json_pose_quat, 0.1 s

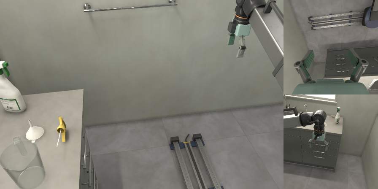R 14 -875 411, 0 0 -100, 10 100 0, 96. Camera 564 -11 963, -12 -76 -64, -98 18 -2
{"arm": {"position": [0.014, -0.875, 0.411], "rotation": [0.002, 0.048, 0.999, -0.001], "gripper": 0.096}}

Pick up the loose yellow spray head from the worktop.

{"arm": {"position": [0.081, -0.864, 0.405], "rotation": [0.005, 0.112, 0.994, -0.006]}}
